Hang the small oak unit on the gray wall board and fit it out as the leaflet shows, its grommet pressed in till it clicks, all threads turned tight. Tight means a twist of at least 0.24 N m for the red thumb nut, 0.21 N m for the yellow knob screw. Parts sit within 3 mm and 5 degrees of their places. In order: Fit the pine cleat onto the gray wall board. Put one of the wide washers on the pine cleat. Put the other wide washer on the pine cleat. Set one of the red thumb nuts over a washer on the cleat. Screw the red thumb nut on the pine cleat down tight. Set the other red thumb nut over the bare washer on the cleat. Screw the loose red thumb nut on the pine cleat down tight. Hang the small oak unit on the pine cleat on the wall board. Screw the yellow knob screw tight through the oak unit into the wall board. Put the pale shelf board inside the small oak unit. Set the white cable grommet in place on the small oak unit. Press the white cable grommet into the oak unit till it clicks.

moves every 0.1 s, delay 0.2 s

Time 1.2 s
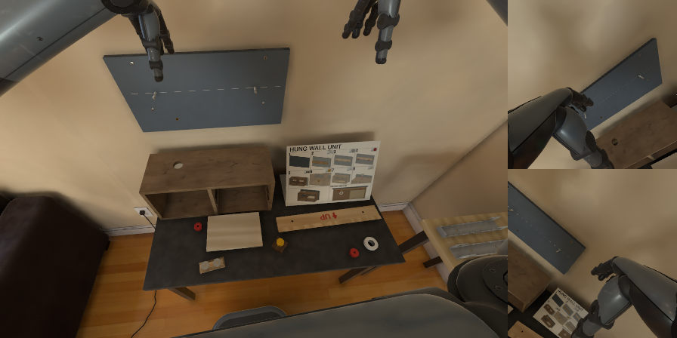C552 R552542359500600500485500599096t517487622i529606624m506607625r482607621e612546286 L451552361499600500514500401096t517513622i529394623m506393625r482393621e391544283 E491552

hold
R500502500 L500502500
R500508500e500508500 L500508500e500508500
R500515500e500516500 L500516500e500516500
R500522500e500522500 L500522500e500522500
R500526500e501524498 L500526500e499524499
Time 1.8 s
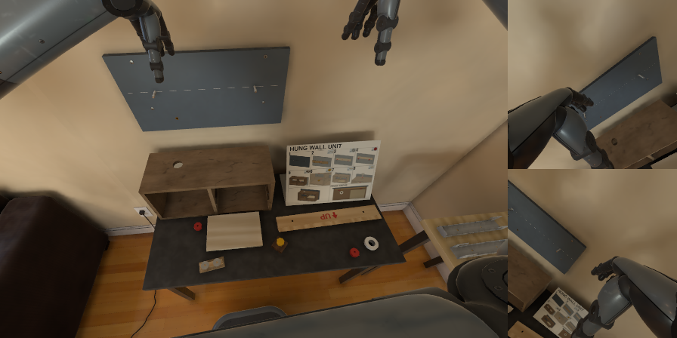C552 R552542359500600500485500599096t517487622i529606624m506607625r482607621e612547286 L451552361499600500514500401096t517513622i529394623m506393625r482393621e391544284 E491552

R500527500e501524498 L500526500e499524499
R500524500e500523499 L500524500e500523500
R500520499e500522501 L500521499e501522500
R500520499e500522501 L500521499e501522500
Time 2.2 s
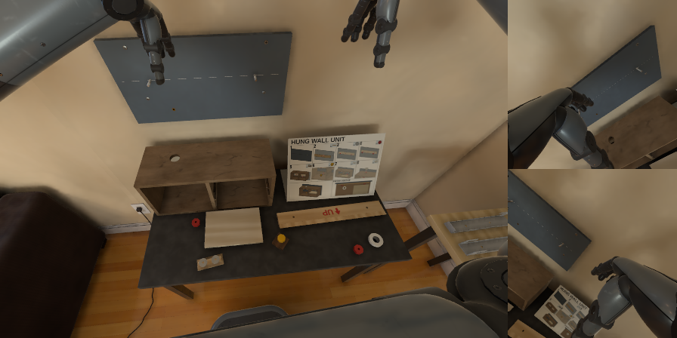C552 R552543359500600500485500599096t517487622i529606623m506607625r482607621e613547285 L451553361500600500514500401096t517513622i529394623m506393625r482393621e391544283 E491552

R500522500e500522500 L500522500e500522500
R500520500e499521501 L500520500e500521500
R500514500e498518503 L500514500e501518501
R500506500
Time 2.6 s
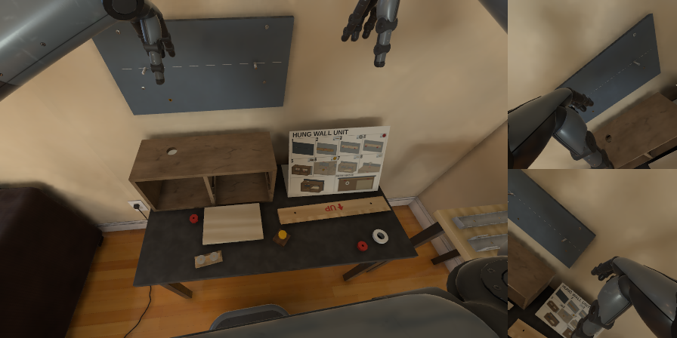C552 R552543359500600500485500599096t517487622i529606624m506607625r482607621e613547285 L451553361500600500514500401096t517513622i529394623m506393625r482393621e391544283 E491552

hold
hold
hold
hold
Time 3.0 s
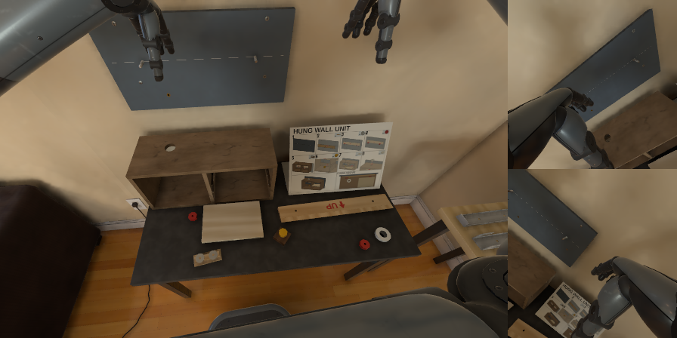C552 R552542359500600500485500599096t517487622i529606624m506607625r482607621e612547286 L451552361500600500514500401096t517513622i529394623m506393625r482393621e391544283 E491552

R508525503497498499500t500502501i500498501m500498500r500498500 L493511501498499499500
R516550505494495498500t500504501i500496501m500495500r500495500 L486520500496498499500
R518559505493495498500 L485523500495497498500
R519558504493495498500t500504501i500495501m500495500r500495500 L486522500495497498500
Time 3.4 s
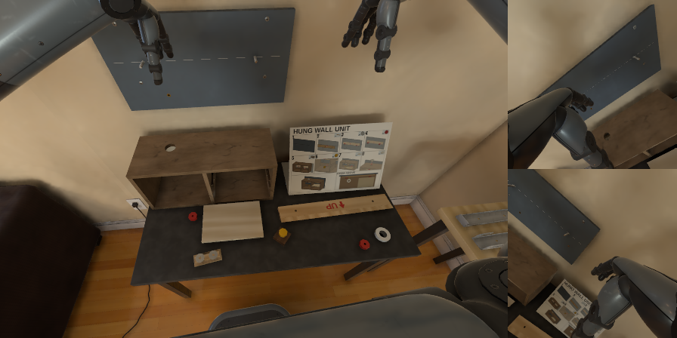C552 R556552360501600496481504598096t517489623i529604624m506605625r482605621e615550282 L448556361500600497516497401096t517513622i529394623m506393625r482393621e390546282 E491552

R519559504493496498500t500505501i500496500m500495500r500496500 L485523500495497499500
R518559504494498498500t500509502i500496501m500499500 L484523499495497499500
R518558503496499498500t500503500i500499500m500498500 L484523499495497498500
R518558502497500499500t500505501i500498501m500498500r500499500 L485523498495497498500
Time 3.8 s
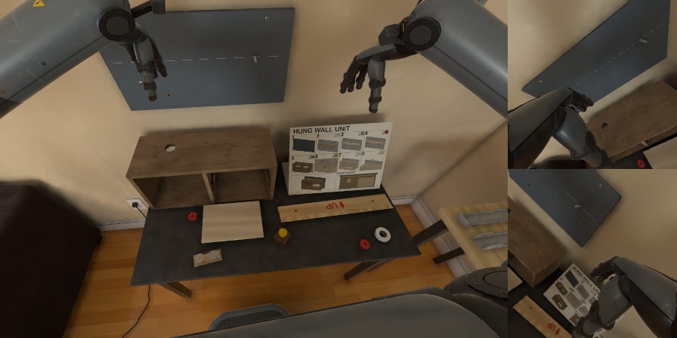C552 R564578362505599486476515596087t517495624i528598625m506599625r483599621e617558276 L441566360503599489520489403096t517513622i529394623m506393625r482393621e387550279 E491552

R519558501497501500500t500510501i500494501m500496500 L485522497495497499500
R520558500498502500500t500498499i500500499m500499500 L485522496496497499500
R520558500499503500500 L486523496496497498500
R519557499500504500500 L486522496495497498500
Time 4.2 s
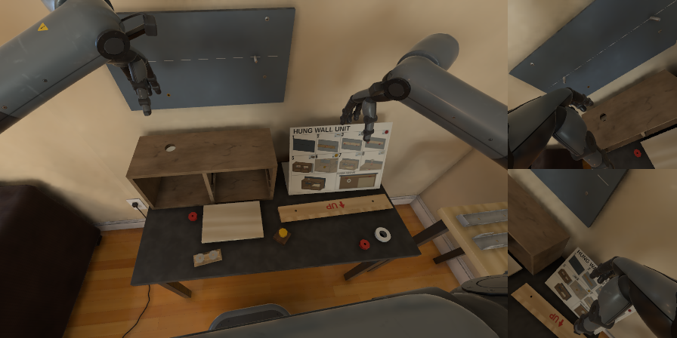C552 R572604363505598481477519595076t517503625i528594626m506597625r483598621e619565270 L435576359506598482524481405096t517513622i529394623m506393625r482393621e384554275 E491552

R520555498500504500500 L485522495495497499500
R519555497501504500500t500499500 L485522494495497499500
R514551496502504500500 L486522493495497499500e495503492
R511548495503503501500 L486522493496497499500e494503490
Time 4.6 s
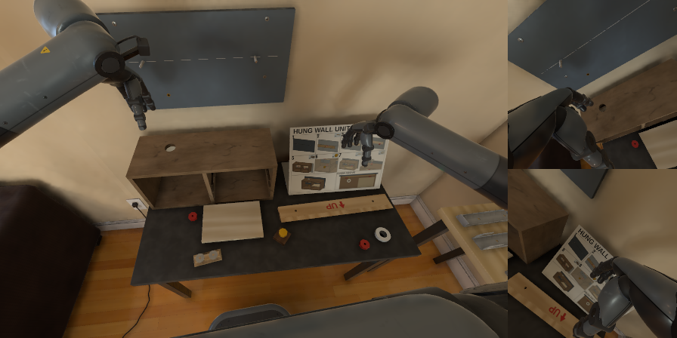C552 R581628362503598481483520597085t517496623i528598624m506598625r483598621e619573264 L429586357510596475528473408096t517513622i529394623m506393625r482393621e382557271 E491552

R507545495503502501500e497516490 L486522493496497499500e494504490
R503543494503501500500 L486522492495497499500
R501540493504500500500 L486522492495497499500
R501540492504500500500 L486522491495497499500
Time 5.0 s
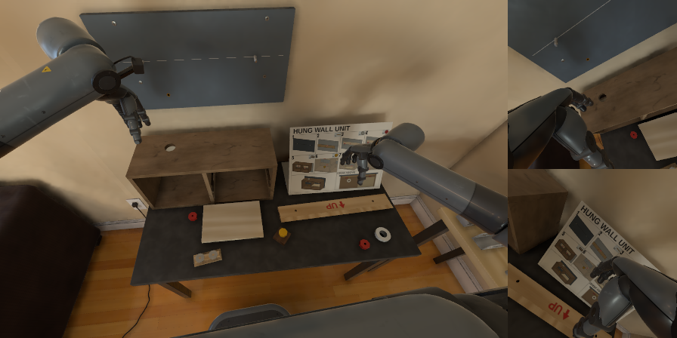C552 R584648361502599484486516598085t517496623i528598624m506598625r483598621e617581260 L422595353512594469532467411096t517513622i529394623m506393625r482393621e380558268 E491552

R501540493503500500500 L486521490496497499500
R500540493503500500500 L486521489496497499500
R500540493504500500500 L487521489496497499500
R500540493504500500500 L487521489495497499500
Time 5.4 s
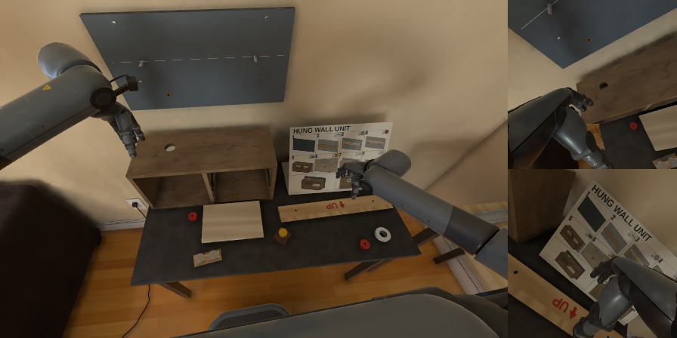C552 R584666358501599489486511598085t517496623i528598624m506598625r483598621e613590256 L416605349516592463535460415096t517513622i529394623m506393625r482393621e378560263 E491552

R501540493503500500500 L487521489495497499500
R501537493503500501500 L488519490496497499500
R500523495 L492511494
R500508498501500500500 L497504497499499500500
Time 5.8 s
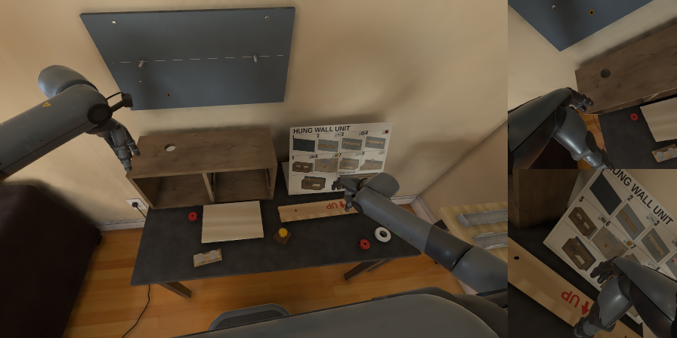C552 R585683355501600494486506599085t517496623i528598624m506598625r483598621e608598254 L411614344519589458538454420096t517513622i529394623m506393625r482393621e376562259 E491552

hold
R500499500
hold
hold
hold
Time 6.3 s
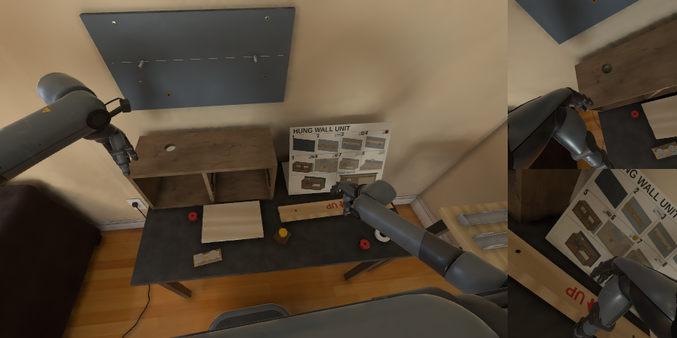C552 R584685355501600495486505599085t517496623i528598624m506598625r483598621e607599253 L410615343519588457539453421096t517513622i529394623m506393625r482393621e376562259 E491552

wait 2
R499510500501501500500
R497519500
R497520500
R500516500
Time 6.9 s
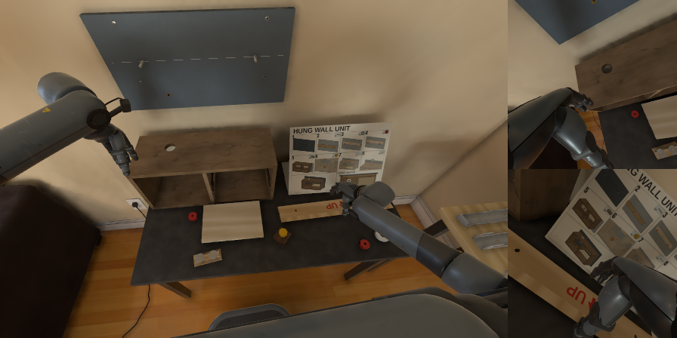C552 R584690355500600495487505599085t517496623i528598624m506598625r483598621e604602253 L410615343519588457539453421096t517513622i529394623m506393625r482393621e376562259 E491552

R500515500
R500513499 L500499500
R500508499
hold
